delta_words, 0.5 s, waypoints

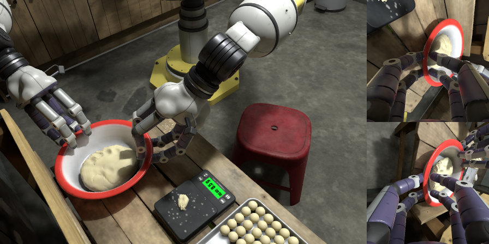R -364 638 563, 53 77 -36, 64 -64 -42, 11, tips 29 -17 234, 29 19 234, -29 19 234, -29 -19 234. L -143 639 511, -63 76 -16, -76 -64 -8, 7, tips 29 17 232, 29 -16 232, -29 -14 231, -29 14 232. Camera 1171, -4 72 69, 100 6 0

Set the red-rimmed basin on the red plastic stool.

R right 0 close 11t500519492i500474488m500474488r500526489 L left 1 up 1 tipaway 0 close 7t500486493i500523490m500520491r500479490
